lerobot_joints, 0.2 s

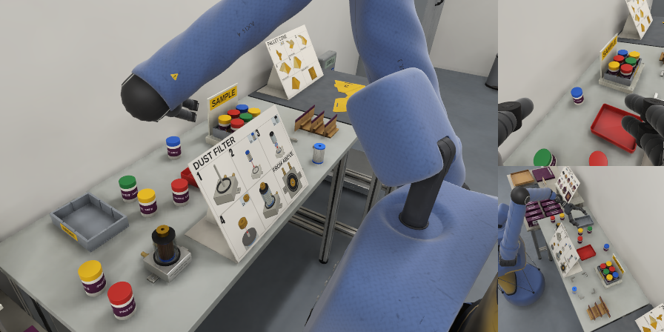R joints 159 -9 -131 110 -76 16 -33, 736 -26 341, 64 -57 -52, -74 -64 -20, 113, tips 0 -71 177, 15 64 178, -15 64 178. Torso joints 494. Base. Camera -52 486 774, 56 -60 -56, -72 -69 1
{"j1.pos": 158.9, "j2.pos": -8.9, "j3.pos": -131.2, "j4.pos": 110.2, "j5.pos": -76.1, "j6.pos": 15.9, "j7.pos": -33.5, "grip.pos": 74, "thumb_x.pos": 0.0, "thumb_y.pos": -71.4, "thumb_z.pos": 176.8, "index_x.pos": 15.2, "index_y.pos": 64.1, "index_z.pos": 178.1, "middle_x.pos": -15.2, "middle_y.pos": 64.1, "middle_z.pos": 178.1, "t1.pos": 494.4, "forward.pos": 0.0, "left.pos": 0.0, "turn_left.pos": 0.0}

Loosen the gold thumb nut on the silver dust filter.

{"j1.pos": 156.8, "j2.pos": -7.1, "j3.pos": -129.0, "j4.pos": 106.9, "j5.pos": -75.1, "j6.pos": 20.7, "j7.pos": -31.3, "grip.pos": 62, "thumb_x.pos": 0.0, "thumb_y.pos": -63.4, "thumb_z.pos": 176.7, "index_x.pos": 15.2, "index_y.pos": 52.1, "index_z.pos": 178.1, "middle_x.pos": -15.2, "middle_y.pos": 52.1, "middle_z.pos": 178.1, "t1.pos": 495.0, "forward.pos": 0.0, "left.pos": 0.0, "turn_left.pos": 0.0}
